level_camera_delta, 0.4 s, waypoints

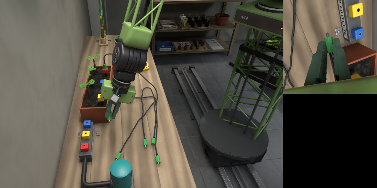R -115 552 577, -32 94 -14, -93 -34 -12, 13. Base. Camera 646, 0 61 79, 100 0 0

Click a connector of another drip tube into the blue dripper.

R493463594546477514487 B500500500
